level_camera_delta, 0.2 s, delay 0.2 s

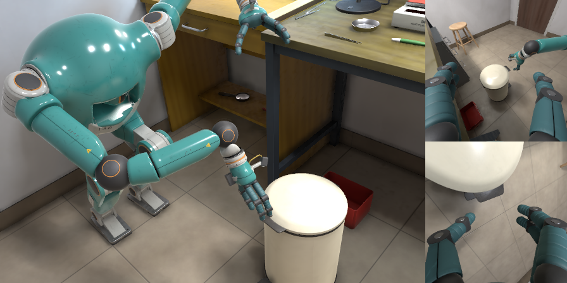R 49 786 739, 32 88 -34, 37 -45 -81, 73, tips 0 -46 146, 12 44 147, -12 44 147. L 105 449 1087, 16 44 -89, -98 14 -11, 126, tips 0 75 145, 12 -74 147, -12 -74 147. Camera 1204, -6 59 81, 100 10 0

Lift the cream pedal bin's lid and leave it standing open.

R512556486500500500501t500500500i500501500m500501500 L500500500
